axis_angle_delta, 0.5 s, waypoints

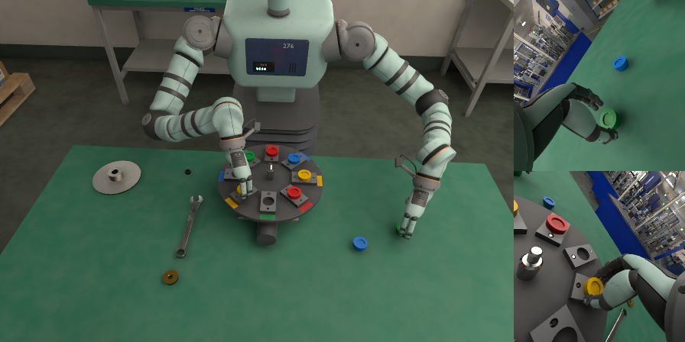R 494 -67 109, 0 0 -100, 94 34 0, 29, tips 13 17 105, 18 59 106, 3 58 105. L 529 366 36, 0 0 -100, -94 34 0, 48, tips 12 -9 105, 18 -69 105, 3 -69 105. Base. Camera 1142 18 822, -71 -6 -70, -7 100 -1

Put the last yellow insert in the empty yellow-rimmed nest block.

right position: 0.0 0.0 0.0; rotation: -0.31 0.94 0.13 0.1; gripper: 3.9; thumb: 0.1 -0.6 0.0; index: 0.0 0.6 0.0; middle: 0.0 0.7 0.0
left position: 0.0 0.0 -1.4; rotation: 0.92 0.40 0.02 0.1; gripper: 3.2; thumb: 0.0 -0.7 0.0; index: 0.0 1.0 0.0; middle: 0.0 1.0 0.0
base: 0.0 0.0 0.0
